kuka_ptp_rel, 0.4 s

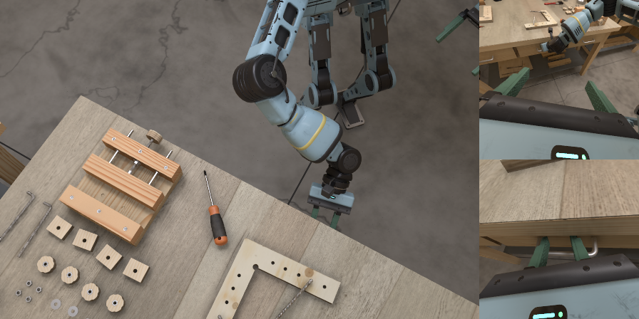R joints -58 140 52 93 -155 67 120, 658 -367 76, 70 -45 -55, -54 -84 1, 40. L joints 80 29 -29 142 -108 82 10, 389 31 351, 30 -82 -48, -95 -29 -11, 110. Torso joints 364. Camera 884 -636 1340, -35 9 -93, 27 96 -1

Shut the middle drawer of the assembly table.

R: PTP_REL {A1 4.13, A2 -2.45, A3 -0.26, A4 13.54, A5 0.62, A6 9.75, A7 2.18}
R: GRIP(81.5)
L: PTP_REL {A1 -0.07, A2 0.10, A3 0.12, A4 0.11, A5 0.09, A6 -0.02, A7 0.00}
